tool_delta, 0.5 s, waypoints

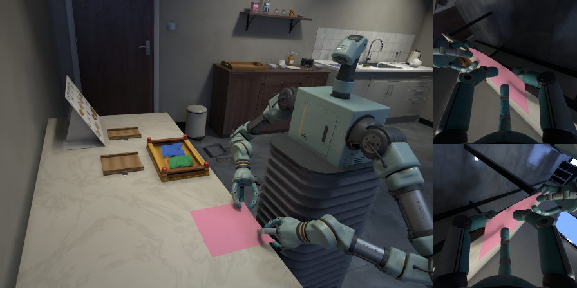R 171 686 912, 5 60 -80, 4 -80 -60, 33, tips 0 -24 146, 21 12 146, -21 12 146. L 233 685 771, -55 60 58, 41 80 -43, 31, tips 0 23 146, 19 -11 147, -22 -12 146. Base. Camera 693, 4 43 90, 100 -9 0

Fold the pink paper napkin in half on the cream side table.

R502503498500500500485t500508500i493496500m507495500 L501497498500500500483t500490500i492504499m507504500 B500500500
